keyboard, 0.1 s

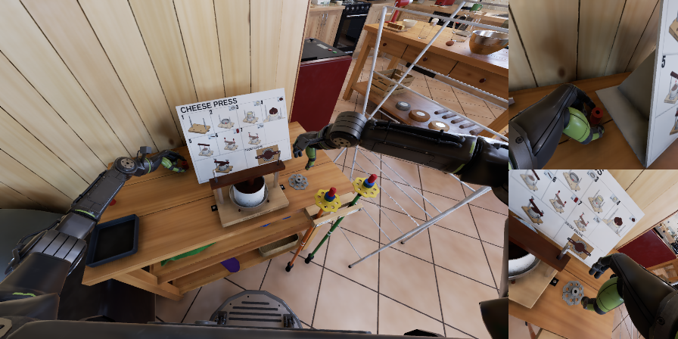R 167 449 434, 2 100 0, -34 0 94, 47, tips 15 16 124, 24 78 125, 7 78 126, -10 40 66, -21 39 60. L -306 579 530, 70 70 15, 19 2 -98, 23, tips 15 -20 124, 15 -73 126, 6 -43 74, -10 -40 66, -22 -39 60. Base. Head 2 49. Camera 601, 0 75 66, 100 0 0

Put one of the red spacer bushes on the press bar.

L> x5 thumb 0 -5 0 index 0 6 -1
